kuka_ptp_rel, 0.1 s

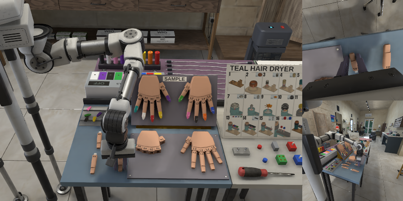R joints 9 99 101 113 -94 -76 -16, 443 -409 877, 1 0 -100, -97 25 0, 23. Torso joints 655. Base. Camera 350 -989 1665, 26 73 -64, 95 -32 2

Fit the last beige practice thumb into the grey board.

PTP_REL {A1 -0.03, A2 -0.06, A3 0.06, A4 -0.02, A5 0.06, A6 0.05, A7 0.04}
